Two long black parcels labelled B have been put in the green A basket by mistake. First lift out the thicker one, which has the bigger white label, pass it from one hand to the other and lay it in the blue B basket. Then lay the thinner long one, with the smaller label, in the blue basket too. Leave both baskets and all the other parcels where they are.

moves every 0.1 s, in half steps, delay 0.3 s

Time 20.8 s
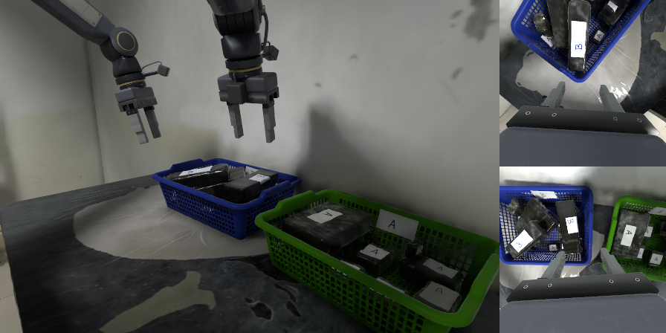C515 R503527402514597521583500444068e481445316 L437536436526597498489500401067e373433396

done
